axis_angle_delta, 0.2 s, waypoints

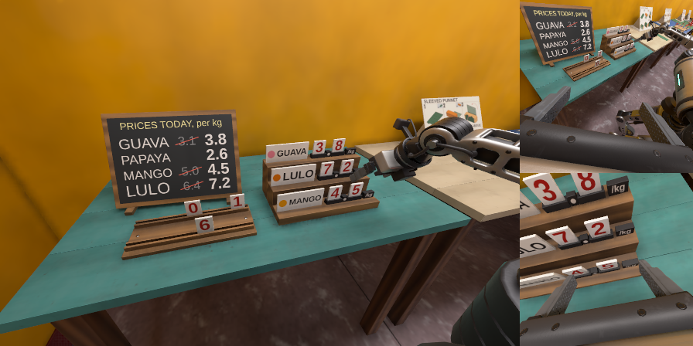R 347 -584 143, 61 -22 -76, -33 -94 1, 99. L 313 310 355, 27 -84 -48, -94 -33 4, 110. Head -33 29. Camera 116 -50 420, 73 -48 -49, -55 -84 0

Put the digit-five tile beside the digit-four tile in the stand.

right position: -1.8 0.7 4.6; rotation: -0.78 0.35 0.52 0.1; gripper: 11.0
left position: 0.0 0.0 0.0
